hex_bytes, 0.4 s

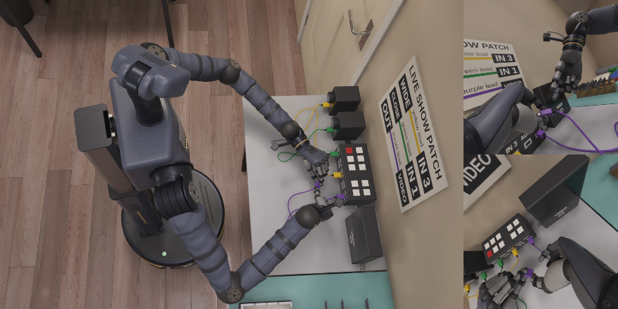R 355 1371 406, 8 54 84, 61 64 -47, 19, tips 14 23 125, 15 70 125, 6 44 74, -10 40 66, -21 39 60. L 360 1398 467, 32 60 -73, -50 77 40, 1, tips 15 -35 124, 18 -56 126, 6 -45 63, -10 -43 55, -22 -42 51. Base. Camera 2322, 3 93 38, 100 -3 0

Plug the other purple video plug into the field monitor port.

7E680283F7F58357D0CED8008008008008008008008008008008008008008008007FA800805800800800FFF800800800800800800800800800800800800800800800800800800
